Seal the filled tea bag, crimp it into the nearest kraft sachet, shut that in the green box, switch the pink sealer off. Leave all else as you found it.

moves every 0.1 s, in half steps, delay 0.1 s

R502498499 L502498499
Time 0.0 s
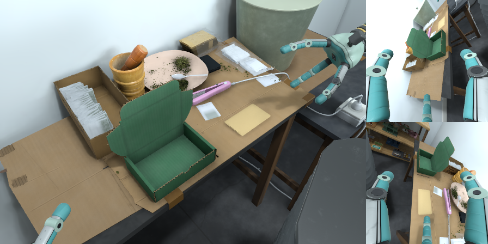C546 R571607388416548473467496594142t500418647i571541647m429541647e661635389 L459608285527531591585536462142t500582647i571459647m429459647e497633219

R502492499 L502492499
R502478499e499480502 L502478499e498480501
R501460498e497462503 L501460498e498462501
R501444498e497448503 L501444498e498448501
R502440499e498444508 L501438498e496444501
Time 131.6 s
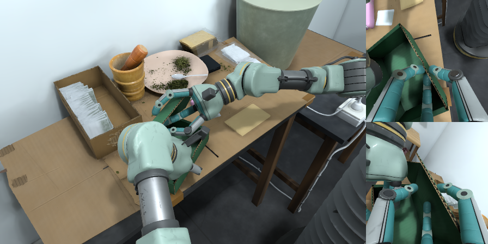C546 R487622365410527467463490593044t500470647i526515647m474515646e610612392 L500646351529586542584498446011t500513647i511494646m488494646e506602260

hold
Ri500500501
hold
hold
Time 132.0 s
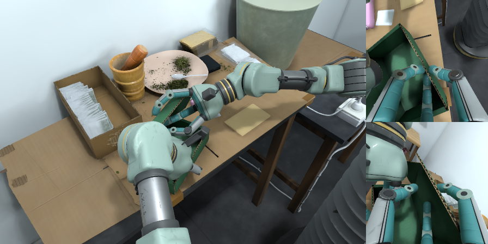C546 R487622365410527467463490593044t500470647i526515647m474515646e610612392 L500646351529586542584498446011t500513647i511494646m488494646e506602260

Ri499500499
hold
hold
hold
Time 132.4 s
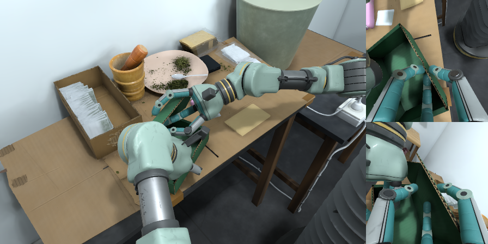C546 R487622365410527467463490592044t500470647i526515647m474515646e610612392 L500646351529586542584498446011t500513647i511494646m488494646e506602260

hold
hold
hold
hold
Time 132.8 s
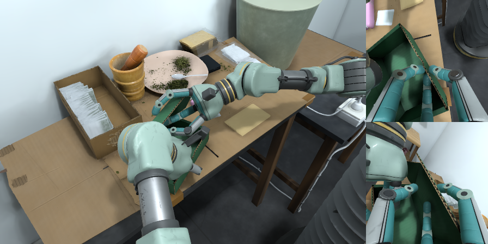C546 R487622365410527467463490592044t500470647i526515646m474515646e610612392 L500646351529586542584498446011t500513647i511494646m488494646e506602260

hold
hold
hold
hold
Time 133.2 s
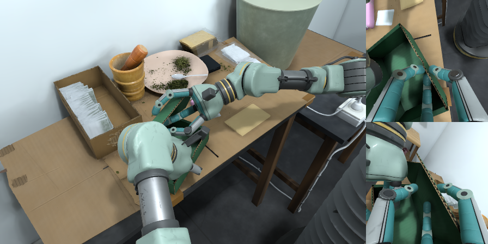C546 R487622365410527467463490593044t500470647i526515646m474515646e610612392 L500646351529586542584498446011t500513647i511494646m488494646e506602260

hold
hold
hold
hold
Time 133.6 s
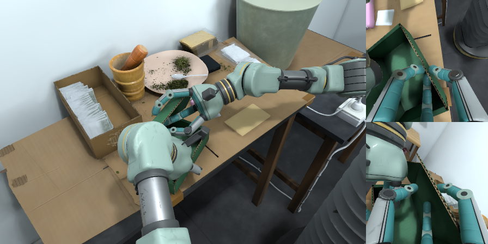C546 R487622365410527467463490592044t500470647i526515646m474515646e610612392 L500646351529586542584498446011t500513647i511494646m488494646e506602260

hold
hold
Ri500499500
hold
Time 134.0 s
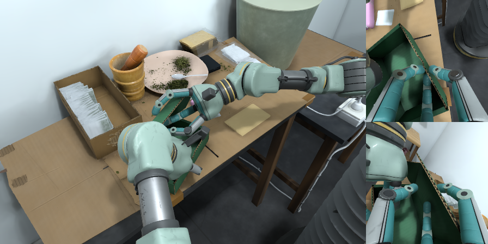C546 R487622365410527467463490593044t500470647i526515646m474515646e610612392 L500646351529586542584498446011t500513647i511494646m488494646e506602260

hold
hold
hold
hold
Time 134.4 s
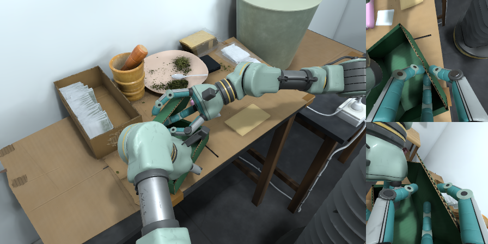C546 R487622365410527467463490593044t500470647i526515647m474515646e610612392 L500646351529586542584498446011t500513647i511494646m488494646e506602260

hold
hold
hold
hold
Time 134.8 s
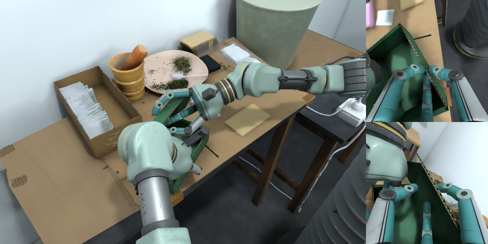C546 R487622365410527467463490593044t500470647i526515647m474515646e610612392 L500646351529586542584498446011t500513647i511494646m488494646e506602260

Ri500500501
hold
Ri499500500
hold
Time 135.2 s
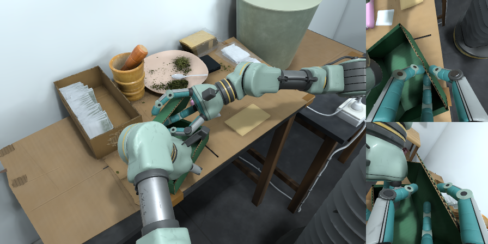C546 R487622365410527467463490593044t500470647i527515647m474515646e610612392 L500646351529586542584498446011t500513647i511494646m488494646e506602260

hold
hold
hold
hold
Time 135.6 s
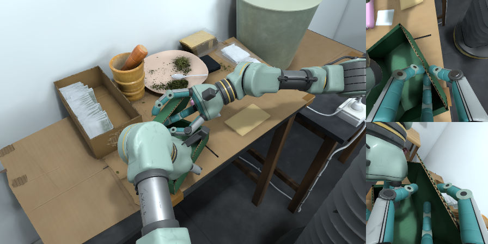C546 R487622365410527467463490592044t500470647i526515647m474515646e610612392 L500646351529586542584498446011t500513647i511494646m488494646e506602260

Ri500500499
hold
hold
hold
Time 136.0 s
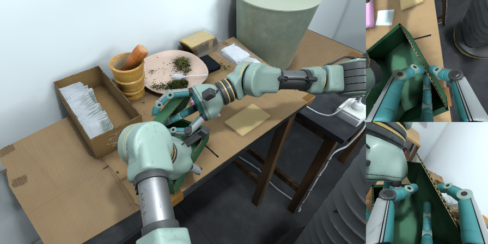C546 R487622365410527467463490592044t500470647i526515646m474515646e610612392 L500646351529586542584498446011t500513647i511494646m488494646e506602260

hold
hold
Ri499500500
hold
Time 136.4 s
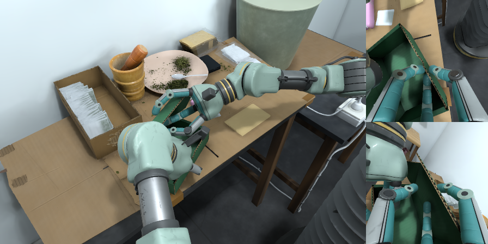C546 R487622365410527467463490593044t500470647i526515646m474515646e610612392 L500646351529586542584498446011t500513647i511494646m488494646e506602260

hold
hold
hold
hold
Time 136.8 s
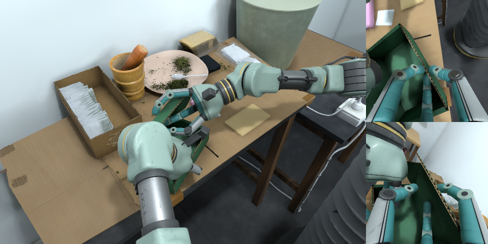C546 R487622365410527467463490593044t500470647i526515646m474515646e610612392 L500646351529586542584498446011t500513647i511494646m488494646e506602260

Ri499499501
hold
hold
hold
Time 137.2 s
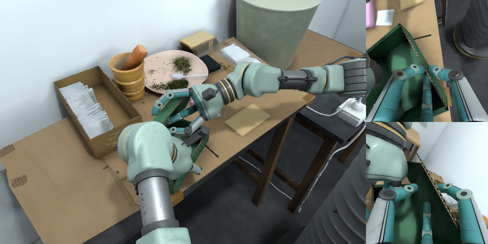C546 R487622365410527467463490592044t500470647i526515647m474515646e610612392 L500646351529586542584498446011t500513647i511494646m488494646e506602260

hold
hold
Ri500499499
hold
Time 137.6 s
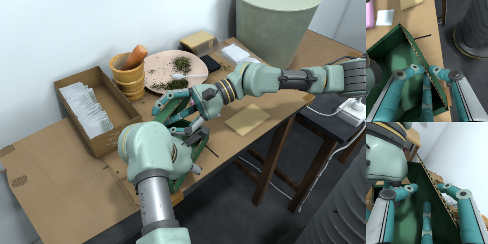C546 R487622365410527467463490592044t500470647i526515647m474515646e610612392 L500646351529586542584498446011t500513647i511494646m488494646e506602260

Ri500500499
hold
hold
hold
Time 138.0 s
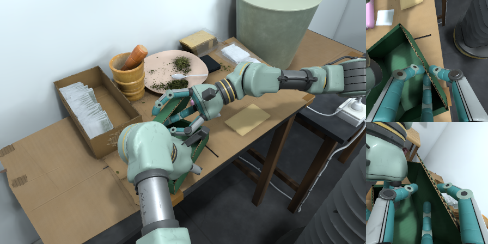C546 R487622365410527467463490593044t500470647i526515646m474515646e610612392 L500646351529586542584498446011t500513647i511494646m488494646e506602260

hold
hold
hold
hold
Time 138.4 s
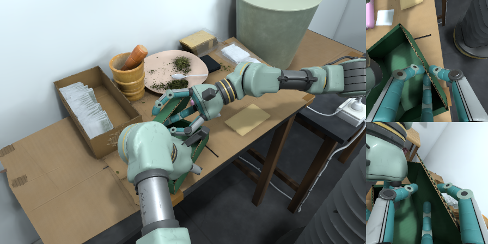C546 R487622365410527467463490593044t500470647i526515646m474515646e610612392 L500646351529586542584498446011t500513647i511494646m488494646e506602260

hold
hold
hold
hold
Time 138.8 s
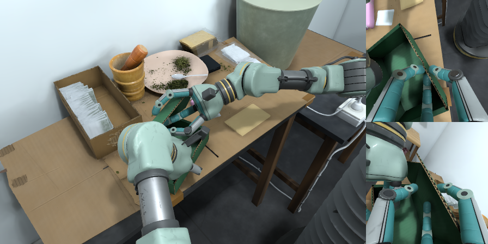C546 R487622365410527467463490593044t500470647i526515646m474515646e610612392 L500646351529586542584498446011t500513647i511494646m488494646e506602260

hold
hold
Ri499500500
hold
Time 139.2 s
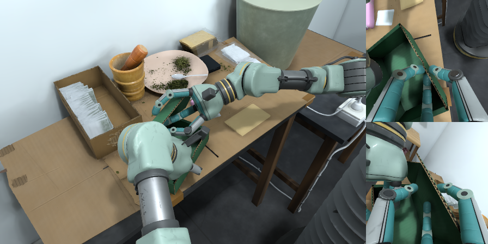C546 R487622365410527467463490593044t500470647i526515646m474515646e610612392 L500646351529586542584498446011t500513647i511494646m488494646e506602260

Ri500500501
hold
hold
Ri499499500
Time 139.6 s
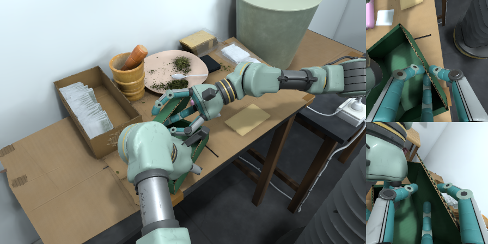C546 R487622365410527467463490593044t500470647i526515647m474515646e610612392 L500646351529586542584498446011t500513647i511494646m488494646e506602260

hold
hold
hold
Ri499500499
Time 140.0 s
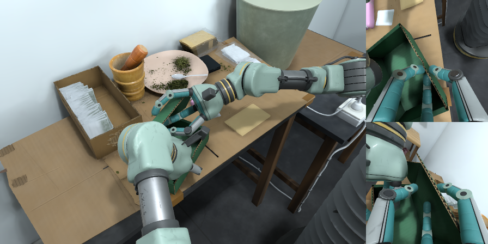C546 R487622365410527467463490592044t500470647i526515647m474515646e610612392 L500646351529586542584498446011t500513647i511494646m488494646e506602260

hold
hold
hold
hold
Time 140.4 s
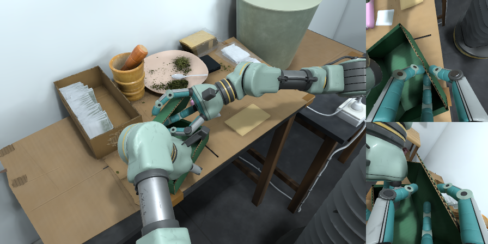C546 R487622365410528467463490592044t500470647i526515647m474515646e610612392 L500646351529586542584498446011t500513647i511494646m488494646e506602260

hold
Ri500499500
hold
hold
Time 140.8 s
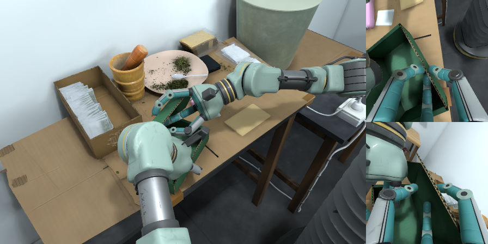C546 R487622365410527467463490593044t500470647i526515646m474515646e610612392 L500646351529586542584498446011t500513647i511494646m488494646e506602260

hold
hold
hold
hold
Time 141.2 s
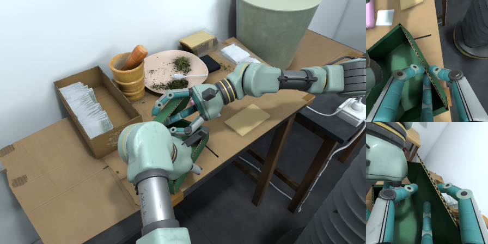C546 R487622365410527467463490593044t500470647i526515647m474515646e610612392 L500646351529586542584498446011t500513647i511494646m488494646e506602260

hold
hold
hold
hold
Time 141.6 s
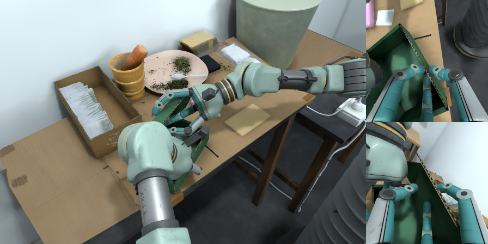C546 R487622365410527467463490593044t500470647i526515647m474515646e610612392 L500646351529586542584498446011t500513647i511494646m488494646e506602260

Ri500500499
Ri500500499
Ri500501500
Ri500500501
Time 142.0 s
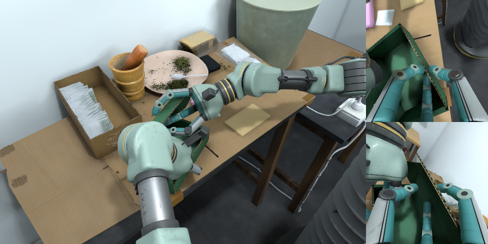C546 R487622365410527467463490593044t500470647i526515646m474515646e610612392 L500646351529586542584498446011t500513647i511494646m488494646e506602260

hold
Ri499499500
hold
hold
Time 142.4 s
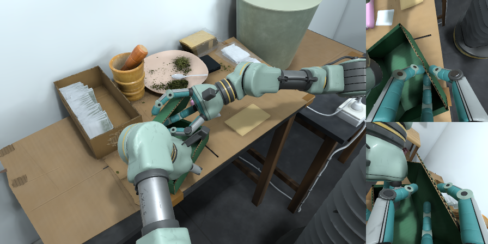C546 R487622365410527467463490592045t500470647i527515647m474515646e610612392 L500646351529586542584498446011t500513647i511494646m488494646e506602260

hold
hold
hold
hold
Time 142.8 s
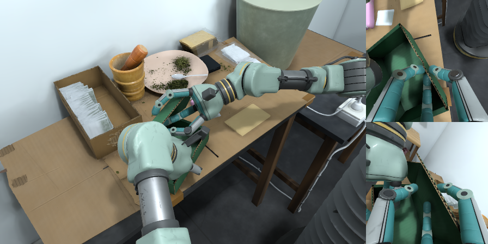C546 R487622365410527467463490592044t500470647i526515647m474515646e610612392 L500646351529586542584498446011t500513647i511494646m488494646e506602260

hold
hold
hold
Ri499499500
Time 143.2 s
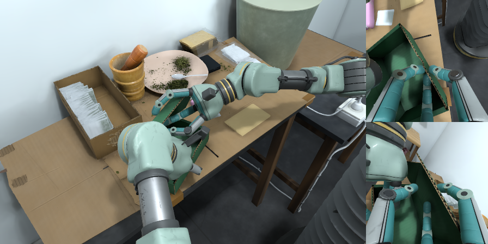C546 R487622365410527467463490592044t500470647i526515647m474515646e610612392 L500646351529586542584498446011t500513647i511494646m488494646e506602260

hold
hold
hold
hold
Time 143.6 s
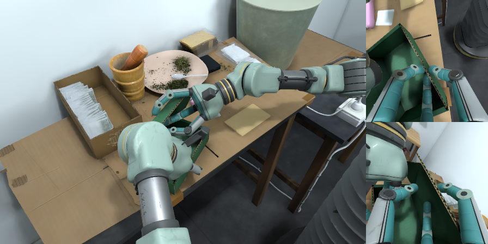C546 R487622365410527467463490592044t500470647i526515647m474515646e610612392 L500646351529586542584498446011t500513647i511494646m488494646e506602260

hold
hold
hold
Ri499500499
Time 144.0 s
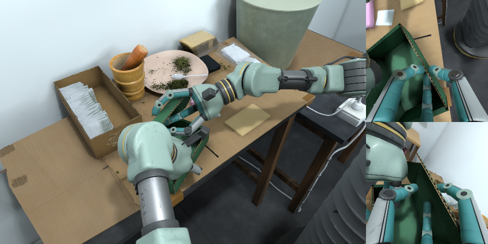C546 R487622365410527467463490592044t500470647i526515647m474515646e610612392 L500646351529586542584498446011t500513647i511494646m488494646e506602260

hold
hold
Ri499500500
hold
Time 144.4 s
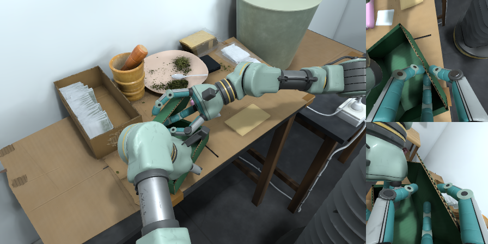C546 R487622365410527467463490592044t500470647i526515646m474515646e610612392 L500646351529586542584498446011t500513647i511494646m488494646e506602260

hold
hold
hold
hold
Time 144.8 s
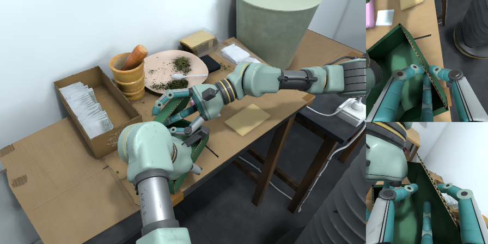C546 R487622365410527467463490593044t500470647i526515646m474515646e610612392 L500646351529586542584498446011t500513647i511494646m488494646e506602260

hold
Ri499499500
hold
hold
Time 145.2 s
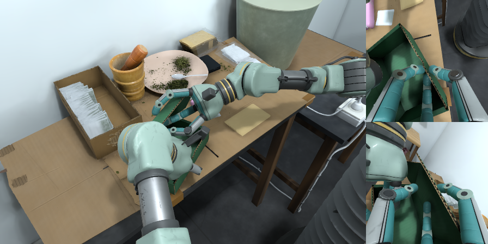C546 R487622365410527467463490592044t500470647i526515646m474515646e610612392 L500646351529586542584498446011t500513647i511494646m488494646e506602260

hold
hold
hold
hold
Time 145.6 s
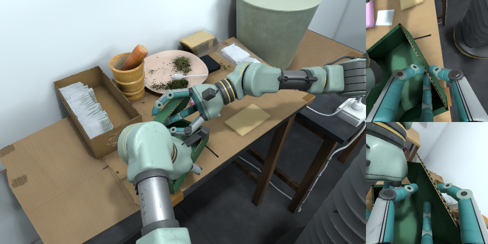C546 R487622365410527467463490593044t500470647i526515647m474515646e610612392 L500646351529586542584498446011t500513647i511494646m488494646e506602260

hold
hold
hold
hold
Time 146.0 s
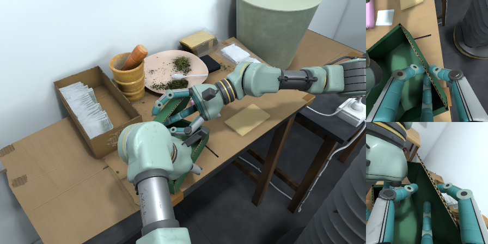C546 R487622365410527467463490593044t500470647i526515647m474515646e610612392 L500646351529586542584498446011t500513647i511494646m488494646e506602260

hold
hold
hold
hold
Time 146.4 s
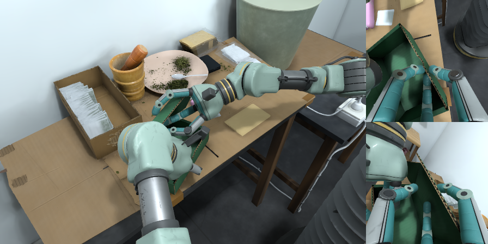C546 R487622365410527467463490593044t500470647i526515647m474515646e610612392 L500646351529586542584498446011t500513647i511494646m488494646e506602260

Ri500499500
hold
hold
hold
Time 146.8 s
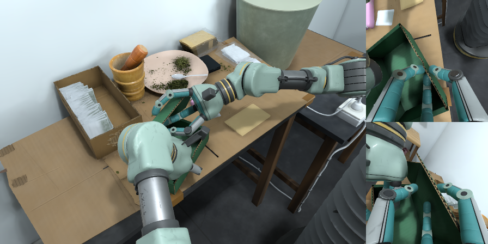C546 R487622365410527467463490593044t500470647i526515647m474515646e610612392 L500646351529586542584498446011t500513647i511494646m488494646e506602260

Ri499500500
hold
hold
hold
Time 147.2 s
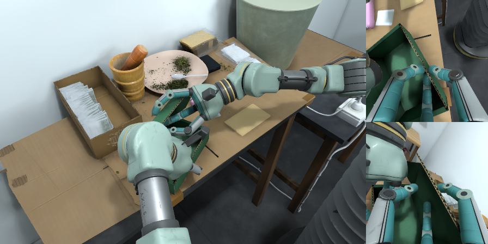C546 R487622365410527467463490593044t500470647i526515647m474515646e610612392 L500646351529586542584498446011t500513647i511494646m488494646e506602260

hold
hold
hold
hold
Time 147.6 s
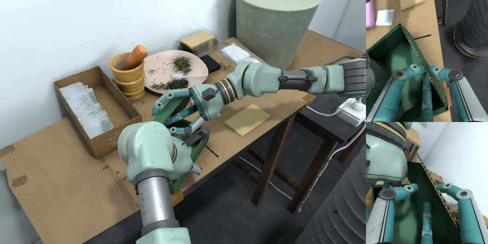C546 R487622365410527467463490592044t500470647i526515647m474515646e610612392 L500646351529586542584498446011t500513647i511494646m488494646e506602260

hold
hold
hold
hold
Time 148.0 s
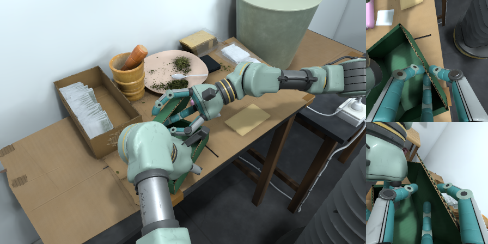C546 R487622365410527467463490592044t500470647i526515647m474515646e610612392 L500646351529586542584498446011t500513647i511494646m488494646e506602260

hold
hold
hold
hold
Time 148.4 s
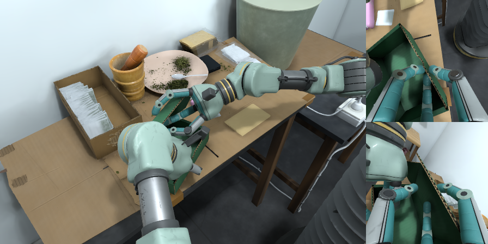C546 R487622365410527467463490593044t500470647i526515647m474515646e610612392 L500646351529586542584498446011t500513647i511494646m488494646e506602260

hold
hold
hold
hold
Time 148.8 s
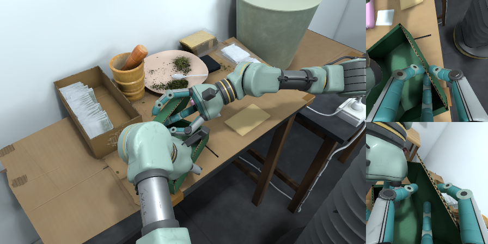C546 R487622365410527467463490593044t500470647i526515647m474515646e610612392 L500646351529586542584498446011t500513647i511494646m488494646e506602260

hold
hold
hold
hold
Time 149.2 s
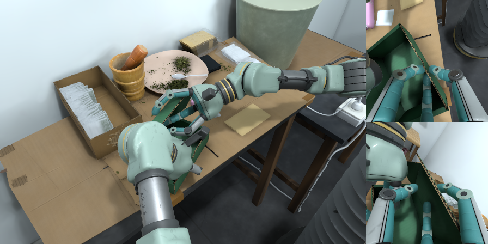C546 R487622365410527467463490593044t500470647i526515647m474515646e610612392 L500646351529586542584498446011t500513647i511494646m488494646e506602260

hold
hold
hold
hold
